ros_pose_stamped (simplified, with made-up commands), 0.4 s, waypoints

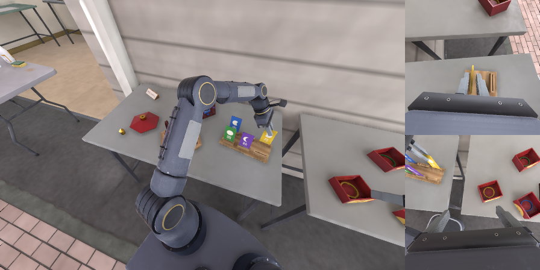R 408 -328 279, 46 21 -86, 41 -91 0, 110. L 609 17 121, 4 -56 -82, -100 -7 0, 16. Camera 36 41 674, 52 35 -78, 55 -84 0
right_pose: {position: {x: 0.4085, y: -0.3282, z: 0.2786}, orientation: {x: -0.944, y: -0.203, z: -0.254, w: 0.055}}
right_gripper: {position: 0.1100}
left_pose: {position: {x: 0.6090, y: 0.0168, z: 0.1213}, orientation: {x: 0.699, y: -0.651, z: 0.217, w: 0.202}}
left_gripper: {position: 0.0161}

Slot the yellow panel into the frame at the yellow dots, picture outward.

right_pose: {position: {x: 0.4086, y: -0.3281, z: 0.2786}, orientation: {x: -0.944, y: -0.203, z: -0.254, w: 0.054}}
left_pose: {position: {x: 0.6100, y: 0.0167, z: 0.1208}, orientation: {x: 0.699, y: -0.651, z: 0.218, w: 0.201}}
left_gripper: {position: 0.0001}
